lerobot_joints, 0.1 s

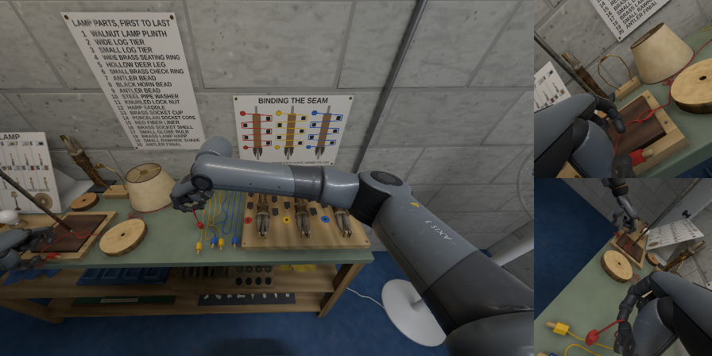R joints 79 19 -67 92 78 -58 -1, 489 224 866, 5 0 -100, 5 100 0, 0, tips 17 38 107, 24 50 109, 6 44 69, -13 41 61. L joints -50 67 38 105 94 -31 -19, 396 641 796, 28 1 -96, -96 -8 -28, 16, tips 17 -23 107, 26 -69 109, 6 -44 75, -13 -40 67. Torso joints 521. Base. Head 0 40. Camera 135 0 1286, 77 0 -64, 0 -100 0
{"right_j1.pos": 79.0, "right_j2.pos": 19.1, "right_j3.pos": -67.4, "right_j4.pos": 92.2, "right_j5.pos": 78.0, "right_j6.pos": -58.0, "right_j7.pos": -1.1, "right_grip.pos": 0, "right_thumb_x.pos": 17.3, "right_thumb_y.pos": 38.5, "right_thumb_z.pos": 107.1, "right_index_x.pos": 24.2, "right_index_y.pos": 50.0, "right_index_z.pos": 108.5, "right_middle_x.pos": 5.6, "right_middle_y.pos": 44.0, "right_middle_z.pos": 69.3, "right_ring_x.pos": -13.3, "right_ring_y.pos": 41.1, "right_ring_z.pos": 61.2, "left_j1.pos": -50.3, "left_j2.pos": 67.1, "left_j3.pos": 38.2, "left_j4.pos": 104.7, "left_j5.pos": 93.8, "left_j6.pos": -31.1, "left_j7.pos": -18.7, "left_grip.pos": 17, "left_thumb_x.pos": 17.3, "left_thumb_y.pos": -23.5, "left_thumb_z.pos": 107.2, "left_index_x.pos": 25.9, "left_index_y.pos": -68.7, "left_index_z.pos": 109.1, "left_middle_x.pos": 5.6, "left_middle_y.pos": -43.7, "left_middle_z.pos": 75.4, "left_ring_x.pos": -13.1, "left_ring_y.pos": -40.4, "left_ring_z.pos": 67.1, "t1.pos": 521.1, "forward.pos": 0.0, "left.pos": 0.0, "turn_left.pos": 0.0, "pan.pos": -0.1, "tilt.pos": 39.9}

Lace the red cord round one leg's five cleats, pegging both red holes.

{"right_j1.pos": 79.7, "right_j2.pos": 17.4, "right_j3.pos": -68.8, "right_j4.pos": 94.1, "right_j5.pos": 73.4, "right_j6.pos": -57.9, "right_j7.pos": 6.8, "right_grip.pos": 0, "right_thumb_x.pos": 18.1, "right_thumb_y.pos": 40.8, "right_thumb_z.pos": 105.9, "right_index_x.pos": 24.4, "right_index_y.pos": 47.6, "right_index_z.pos": 107.7, "right_middle_x.pos": 5.6, "right_middle_y.pos": 44.0, "right_middle_z.pos": 69.5, "right_ring_x.pos": -13.2, "right_ring_y.pos": 41.3, "right_ring_z.pos": 61.8, "left_j1.pos": -50.3, "left_j2.pos": 67.1, "left_j3.pos": 38.2, "left_j4.pos": 104.7, "left_j5.pos": 93.8, "left_j6.pos": -31.1, "left_j7.pos": -18.7, "left_grip.pos": 17, "left_thumb_x.pos": 17.4, "left_thumb_y.pos": -23.6, "left_thumb_z.pos": 107.2, "left_index_x.pos": 26.2, "left_index_y.pos": -69.1, "left_index_z.pos": 109.3, "left_middle_x.pos": 5.6, "left_middle_y.pos": -43.7, "left_middle_z.pos": 74.9, "left_ring_x.pos": -13.3, "left_ring_y.pos": -40.4, "left_ring_z.pos": 66.6, "t1.pos": 521.1, "forward.pos": 0.0, "left.pos": 0.0, "turn_left.pos": 0.0, "pan.pos": -0.1, "tilt.pos": 39.9}
